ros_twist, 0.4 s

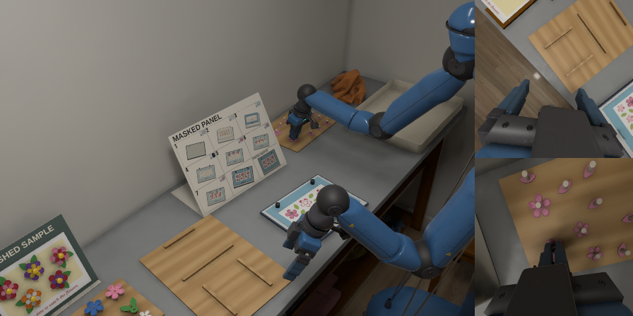R 555 -555 25, 20 -17 -97, -64 -77 0, 9. L 546 263 182, 42 2 -91, 5 -100 0, 94. Base. Camera 536 1093 1107, 13 -80 -59, -99 -12 -4

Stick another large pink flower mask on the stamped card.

right_twist: {linear: {x: -0.005, y: 0.021, z: 0.060}, angular: {x: 0.00, y: 0.00, z: 0.04}}
right_gripper: {position: 0.000}
left_twist: {linear: {x: 0.000, y: 0.000, z: 0.000}, angular: {x: 0.00, y: 0.00, z: 0.00}}
left_gripper: {position: 0.094}
cmd_vel: {linear: {x: 0.000, y: 0.000}, angular: {z: 0.000}}
